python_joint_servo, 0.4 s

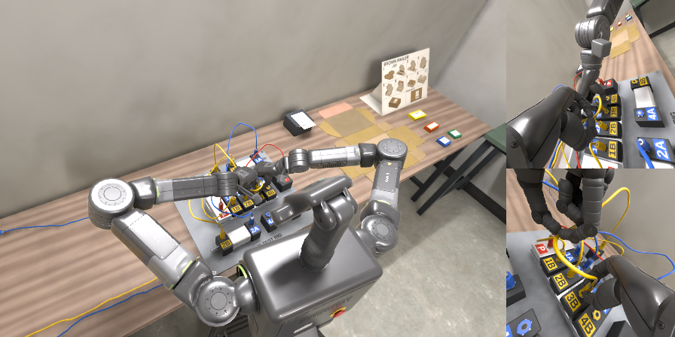R joints 98 50 -108 117 68 -36 41, 444 -91 908, -6 17 -98, 77 63 7, 7, tips 15 34 124, 24 55 125, 7 58 125, -10 43 56, -22 42 51. L joints 113 34 -110 126 57 -39 60, 392 -22 990, 11 -16 -98, -58 79 -19, 0, tips 18 -39 107, 19 -53 109, 6 -45 63, -10 -43 56, -22 -42 51. Torso joints 276. Base. Camera -171 291 1863, 56 -32 -76, -39 -92 10
right.servo_j([1.704, 0.877, -1.884, 2.039, 1.194, -0.636, 0.715])
right.gripper.move(0.007)
right.move_thumb(0.015, 0.034, 0.124)
right.move_index(0.024, 0.055, 0.125)
right.move_middle(0.007, 0.058, 0.125)
right.move_ring(-0.010, 0.043, 0.056)
right.move_little(-0.022, 0.042, 0.051)
left.servo_j([1.966, 0.594, -1.912, 2.207, 0.988, -0.688, 1.044])
left.gripper.move(0.000)
left.move_thumb(0.018, -0.039, 0.107)
left.move_index(0.019, -0.053, 0.109)
left.move_middle(0.006, -0.045, 0.063)
left.move_ring(-0.010, -0.043, 0.056)
left.move_little(-0.022, -0.042, 0.051)
torso.move(0.276)
base.move(0.000, 0.000, 0.000)

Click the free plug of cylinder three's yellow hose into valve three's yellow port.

right.servo_j([1.707, 0.876, -1.884, 2.039, 1.207, -0.643, 0.711])
right.gripper.move(0.000)
right.move_thumb(0.015, 0.055, 0.116)
right.move_index(0.021, 0.046, 0.121)
right.move_middle(0.006, 0.047, 0.121)
right.move_ring(-0.011, 0.043, 0.056)
right.move_little(-0.021, 0.042, 0.051)
left.servo_j([1.968, 0.593, -1.912, 2.206, 0.991, -0.688, 1.042])
left.move_thumb(0.018, -0.048, 0.102)
left.move_index(0.021, -0.044, 0.103)
left.move_middle(0.006, -0.044, 0.063)
left.move_ring(-0.010, -0.043, 0.055)
